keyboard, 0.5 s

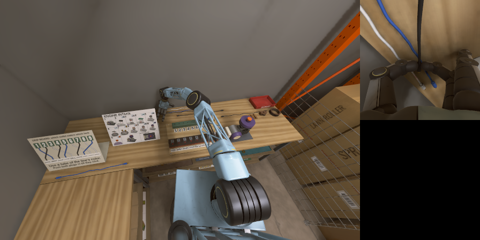R -172 994 847, -13 99 -6, -33 -10 -94, 6, tips 0 -17 158, 30 102 174, 0 12 160, -30 103 174. Base. Head 3 53. Camera 1004, 0 80 60, 100 0 0

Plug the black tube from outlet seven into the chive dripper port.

> r22 x6
